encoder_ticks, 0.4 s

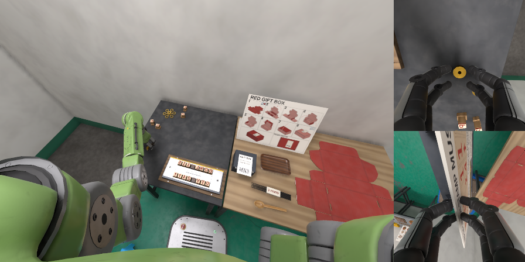R joints 101 -6 95 47 116 151 6, -17 -673 1248, -10 -36 -93, 98 14 -16, 0, tips 18 -7 146, 18 7 146, -18 7 146, -18 -6 146. L joints 23 8 31 52 36 -111 -85, 508 376 867, 0 0 -100, 14 99 0, 31, tips 18 24 147, 18 -23 146, -18 -23 147, -18 23 147. Torso joints 837. Base. Head 8 55. Camera 103 7 1673, 57 8 -82, 14 -99 0
3195,1979,3130,2577,3366,3761,2120,0,18,-7,146,18,7,146,-18,7,146,-18,-6,146,2309,2144,2398,2637,2459,788,1082,31,18,24,147,18,-23,146,-18,-23,147,-18,23,147,837,0,0,2048,2139,2673

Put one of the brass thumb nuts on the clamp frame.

3194,1978,3135,2577,3362,3762,2118,1,18,18,130,19,-28,123,-17,-28,123,-19,31,118,2309,2151,2387,2631,2451,803,1075,31,18,23,147,18,-22,147,-18,-22,147,-18,22,147,837,0,0,2048,2139,2673
